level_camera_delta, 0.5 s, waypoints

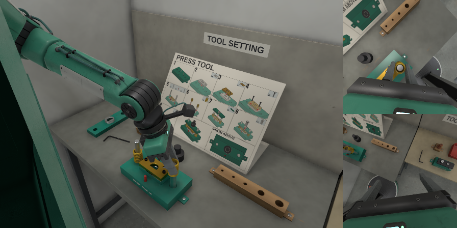R 284 255 121, 7 91 42, 99 0 -15, 110. L 5 441 408, 35 94 -4, -11 0 -99, 28. Base. Camera 555, 0 56 83, 100 0 0

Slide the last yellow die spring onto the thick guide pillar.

R500500500500500500500 L500545501500500500486 B500500500
